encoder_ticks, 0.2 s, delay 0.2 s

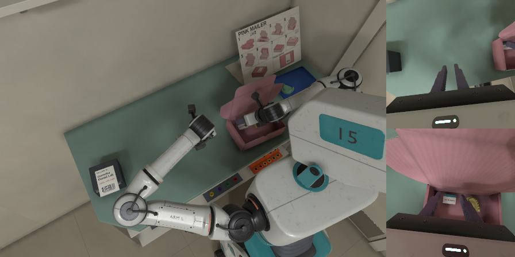R joints 105 27 -102 121 -112 81 -84, 469 -67 917, 50 1 -87, 1 -100 -1, 63. L joints 121 63 -92 129 -80 94 -112, 391 242 1025, 31 1 -95, 3 -100 0, 24. Torso joints 302. Base. Camera -43 424 1902, 48 -21 -85, -40 -92 0
3237,2360,892,3421,777,2965,1095,63,3428,2761,996,3516,1143,3114,778,24,302,0,0,2048

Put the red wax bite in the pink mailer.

3274,2513,995,3471,907,3029,1345,74,3428,2760,996,3516,1144,3115,779,24,302,0,0,2048
